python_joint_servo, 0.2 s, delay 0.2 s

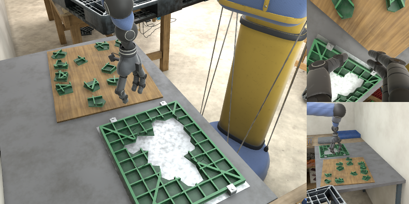R joints 85 41 -107 110 -72 -10 -33, 669 -200 88, 0 2 -100, -98 -19 0, 56, tips 0 -40 177, 15 38 178, -15 38 178. Torso joints 873. Base. Camera 1216 430 754, -55 -52 -65, -68 73 0
arm.servo_j([1.489, 0.719, -1.865, 1.926, -1.250, -0.178, -0.573])
arm.gripper.move(0.056)
arm.move_thumb(0.000, -0.040, 0.177)
arm.move_index(0.015, 0.038, 0.178)
arm.move_middle(-0.015, 0.038, 0.178)
torso.move(0.873)
base.move(0.000, 0.000, 0.000)

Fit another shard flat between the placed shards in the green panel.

arm.servo_j([1.474, 0.904, -1.871, 2.061, -1.249, -0.228, -0.267])
